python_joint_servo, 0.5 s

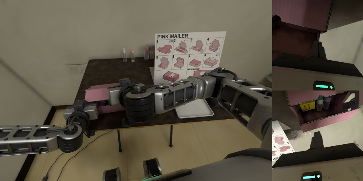R joints 61 25 -86 134 8 -99 90, 405 -13 193, 81 18 -56, -13 98 12, 0. L joints 64 45 -113 127 -22 -85 107, 439 142 111, 94 -4 -35, 5 100 1, 2. Torso joints 377. Base. Head -12 50. Camera 115 -16 509, 63 -13 -77, -21 -98 0
right.servo_j([1.059, 0.430, -1.498, 2.332, 0.134, -1.730, 1.574])
right.gripper.move(0.000)
left.servo_j([1.120, 0.785, -1.979, 2.225, -0.387, -1.476, 1.872])
left.gripper.move(0.002)
torso.move(0.377)
base.move(0.000, 0.000, 0.000)
head.move(-0.210, 0.872)

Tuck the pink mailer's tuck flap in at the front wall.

right.servo_j([1.031, 0.403, -1.476, 2.312, 0.207, -1.665, 1.577])
left.servo_j([1.124, 0.786, -1.976, 2.225, -0.367, -1.468, 1.869])
left.gripper.move(0.000)
